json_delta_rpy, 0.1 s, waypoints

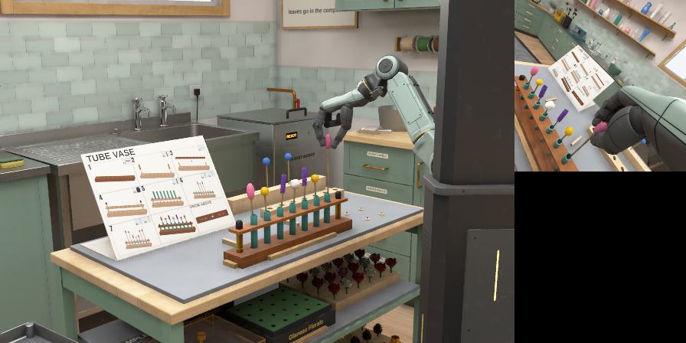R 378 279 284, 7 19 -98, 34 92 20, 11, tips 20 41 149, 31 71 150, 8 71 150, -13 51 69. Base. Camera -1382 484 592, 98 0 -22, 0 -100 -1

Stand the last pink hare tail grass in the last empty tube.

{"arm": {"position": {"x": -0.2, "y": -0.2, "z": -19.7}, "rotation": {"roll": 0.5, "pitch": -0.4, "yaw": -0.6}, "grip": 0.00, "thumb": {"thumb_x": 0.1, "thumb_y": 7.6, "thumb_z": -2.1}, "index": {"index_x": -0.2, "index_y": -1.4, "index_z": -0.4}, "middle": {"middle_x": 0.0, "middle_y": -4.2, "middle_z": -1.5}, "ring": {"ring_x": 0.0, "ring_y": -0.8, "ring_z": 1.3}}}
